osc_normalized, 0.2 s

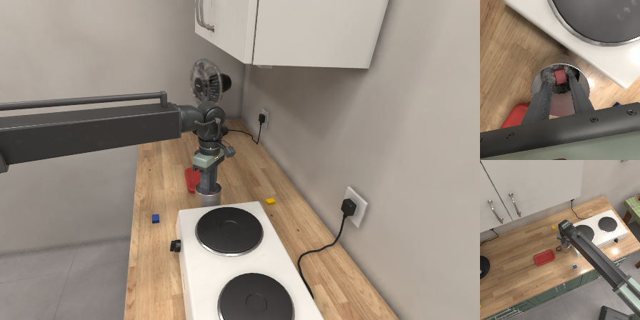R 472 745 94, 0 0 -100, 5 -100 0, 30. Camera 882 138 610, -40 79 -48, 87 49 8

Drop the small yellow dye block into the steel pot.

[0.000, 0.000, 0.130, 0.000, 0.000, 0.000, 0.45]
